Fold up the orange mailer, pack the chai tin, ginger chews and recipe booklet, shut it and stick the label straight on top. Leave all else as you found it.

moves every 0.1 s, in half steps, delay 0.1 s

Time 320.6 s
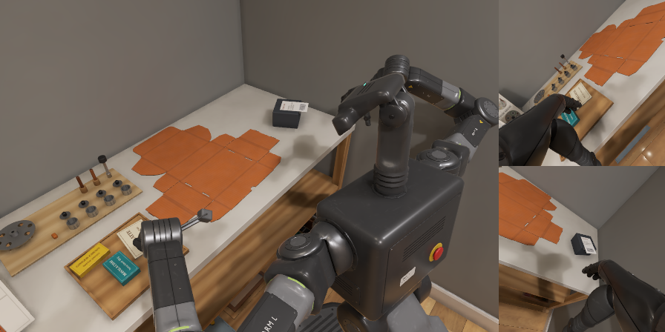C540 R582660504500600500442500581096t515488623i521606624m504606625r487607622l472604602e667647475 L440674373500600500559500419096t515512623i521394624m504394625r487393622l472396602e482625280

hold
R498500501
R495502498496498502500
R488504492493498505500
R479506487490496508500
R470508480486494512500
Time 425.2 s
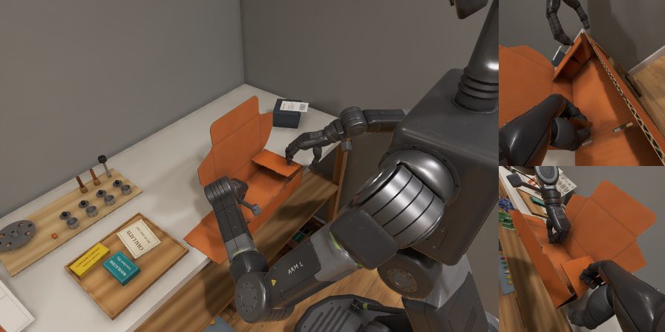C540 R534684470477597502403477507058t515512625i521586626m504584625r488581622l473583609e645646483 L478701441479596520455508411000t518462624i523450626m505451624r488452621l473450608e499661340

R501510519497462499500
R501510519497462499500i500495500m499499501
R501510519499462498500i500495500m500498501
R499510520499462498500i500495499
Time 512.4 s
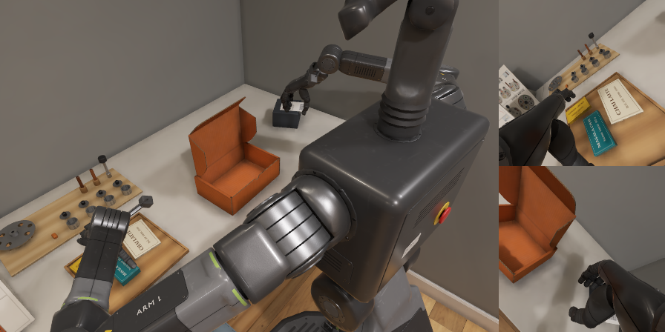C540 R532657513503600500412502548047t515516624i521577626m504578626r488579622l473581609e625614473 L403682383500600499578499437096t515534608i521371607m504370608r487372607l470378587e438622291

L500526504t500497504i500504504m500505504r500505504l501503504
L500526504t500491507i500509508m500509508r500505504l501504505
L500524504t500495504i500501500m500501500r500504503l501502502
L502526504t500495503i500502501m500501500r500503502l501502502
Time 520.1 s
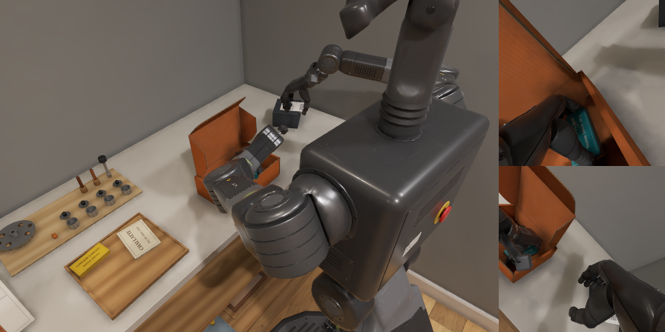C540 R533657513503600500412502548047t515516624i521577626m504578626r488579622l473581609e625615473 L489701483500600500577500436096t514512623i521400626m504403626r488402622l473404606e481636393

Lt500501500i500498500m500498500r500498500l500499499
Lt500501500i500497499m500497500r500497500l500498499
Lt500502499i500497499m500497500r500497500
Lt500503499i500497499m500496500r500496500l500497499
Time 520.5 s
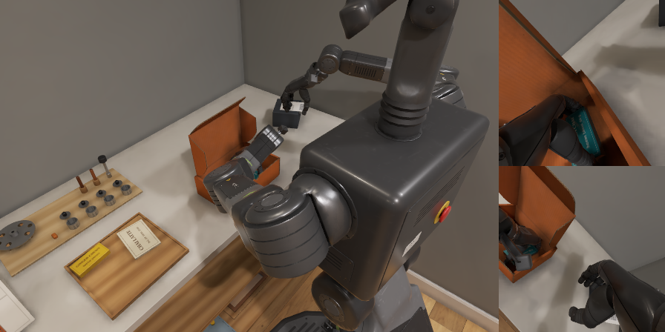C540 R533657513503600500412502548047t515516624i521577626m504578626r488579622l473581609e625615473 L489701482500600500577500436096t514515622i521398625m504400626r487399622l472402605e481636393

Lt500501500m500494500r500494500l500497498
Lt501499500i500498499m500494499r500493499l500493496
Li500497499l500495497
Lt501499500m500498499
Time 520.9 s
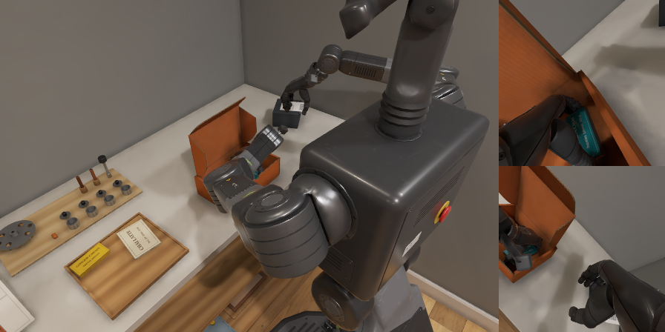C540 R533657513503600500412502548047t515516624i521577626m504578626r488579622l473581609e625615473 L489701482500600500577500436096t514515622i521395624m504394625r487393621l473398603e481636393

Ll499497498
L500484496
L500452496
L498424494500498500500
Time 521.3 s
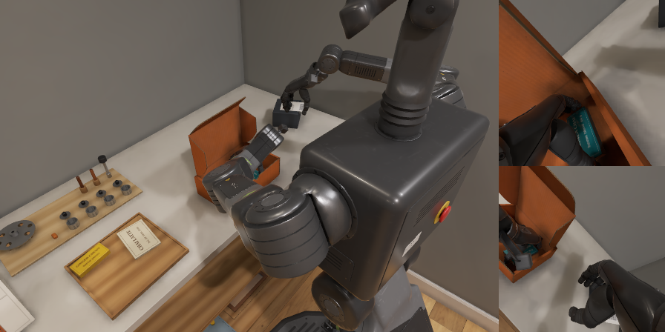C540 R533657513503600500412502548047t515516624i521577626m504578626r488579622l473581609e625615473 L489697482500600500577500436096t515514622i521393624m504392624r487391621l472397603e479635393

L500410489e464454508
L504416472e453454502
L513432443e446474483
L518454413e442500465
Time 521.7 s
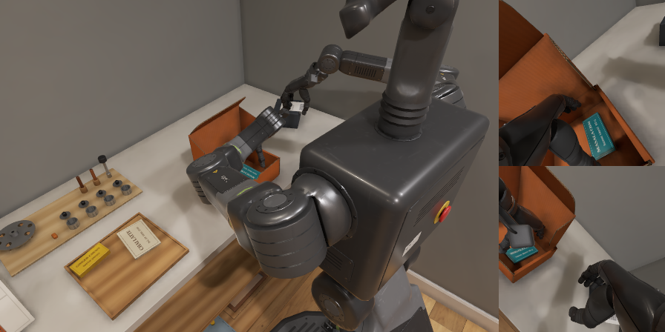C540 R533657513503600500412502548047t515516624i521577626m504578626r488579622l473581609e625615473 L490681477500600500577500436096t515514622i521393624m504392624r487391621l472397603e469628391

L516472396e443510456
L503486391
L478492394
L457496401t500504498i500496497m500496498r500496498l500496498
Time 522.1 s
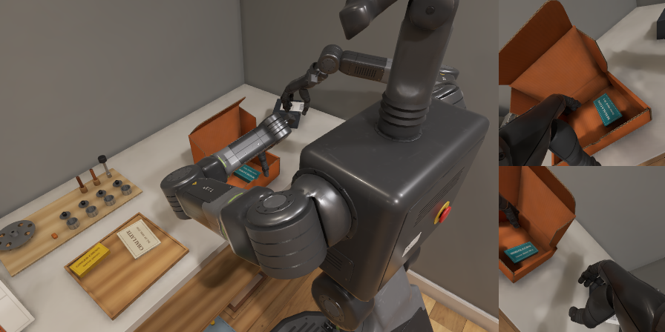C540 R533657513503600500412502548047t515516624i521577626m504578626r488579622l473581609e625615473 L490677455500600501577501436096t515514622i521393624m504392624r487391621l472397603e456630380

L441498405e434500423
L435498410t500504498i500495497m500496498r500496498l500494496e434492419
L428496411t500504497i500494497m500495497r500496497l500494496e437490411
L428498415t500504498m500495497r500496497l500494496e444490406
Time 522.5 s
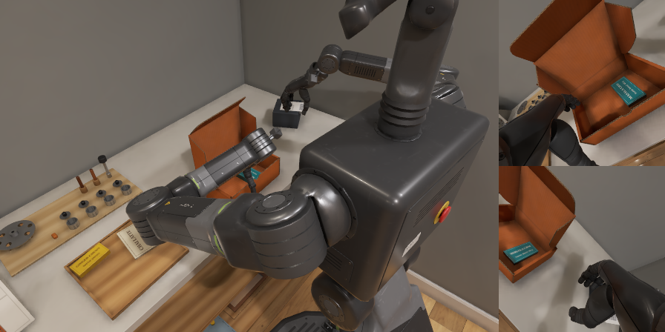C540 R532657513503600500412502548047t515516624i521577626m504578626r488579622l473581609e625615473 L477676436500600500577500436096t515519619i521388620m504387622r487386618l472390598e442630362

L421498424t499506497i500494496m500494496r500494496l500495496e450480406
L411500435498498501500t500504498r500495497l499495496
L403502447t500506496i500493495m500494495r500493495l499494494
L400504457500496500500t498503498i500497498m500497498r500497498l500497497
